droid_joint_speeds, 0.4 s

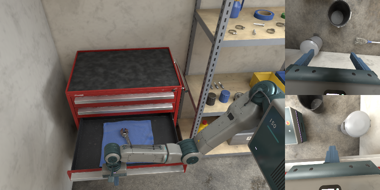R joints 41 -5 62 6 -102 94, 709 -150 758, -1 17 -99, 100 0 -1, 0. L joints 48 0 68 0 -116 0, 724 241 870, 0 0 -100, 0 100 0, 110. Torso joints 703. Camera 615 338 1779, -5 -74 -68, -100 8 0

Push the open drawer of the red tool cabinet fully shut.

[-0.01, 0.00, -0.01, 0.00, 0.02, 0.00, 1.00, 0.00, 0.00, 0.00, 0.00, 0.00, 0.00, 0.00, 0.000]
